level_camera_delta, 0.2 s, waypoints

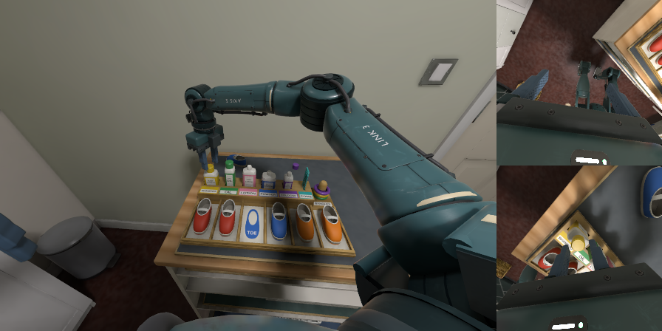R -129 320 458, -2 100 2, 55 -1 83, 37. L -342 211 83, 0 100 0, 90 0 43, 110. Base. Camera 463, 0 59 81, 100 0 0

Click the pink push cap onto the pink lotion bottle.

R532467500500500500500 L500500500 B500500500
